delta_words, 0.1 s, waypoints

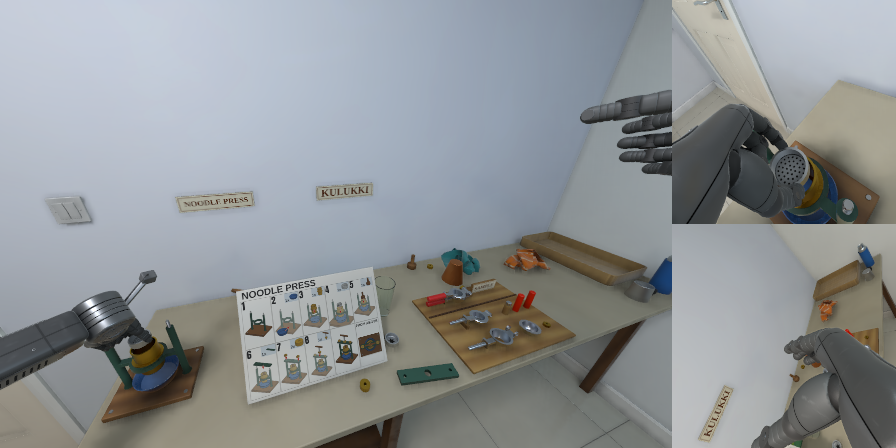R 305 -1 264, -43 21 88, 90 15 41, 96, tips 15 -12 123, 21 106 124, 4 106 125, -13 107 122, -28 104 102. L -518 505 419, 8 94 34, 97 0 -23, 27, tips 15 -18 124, 15 -74 125, 6 -45 63, -10 -43 56, -22 -42 51. Base. Camera 694, 0 40 92, 100 0 0

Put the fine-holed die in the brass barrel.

R right 0 tipaway 0 L down 3 tipaway 0 close 15t501489498i501512498m500500501r500500500l500500500 B500500500
